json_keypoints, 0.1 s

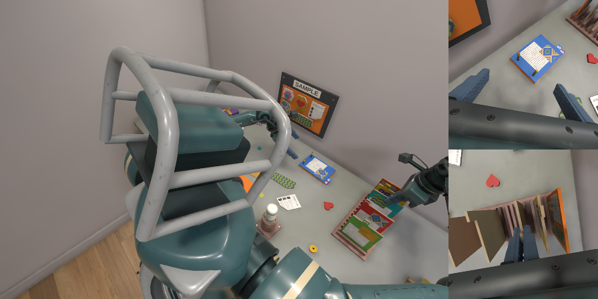R 558 -271 128, -6 26 -96, 100 -1 -7, 4. L 578 98 84, 39 -58 -71, -83 -56 0, 110. Base. Camera -54 -208 774, 42 53 -73, 75 -66 -4
{"right": {"points": [565.6, -302.8, 243.9, 546.3, -271.2, 129.2, 570.0, -271.6, 127.6]}, "left": {"points": [530.9, 168.0, 169.3, 524.1, 62.0, 83.6, 631.8, 134.8, 83.5]}, "base": [0.0, 0.0, 0.000]}

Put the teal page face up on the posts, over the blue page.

{"right": {"points": [566.7, -295.8, 264.9, 549.2, -264.2, 150.1, 569.2, -264.5, 148.7]}, "left": {"points": [530.9, 167.7, 169.3, 524.0, 61.7, 83.6, 631.7, 134.5, 83.6]}}
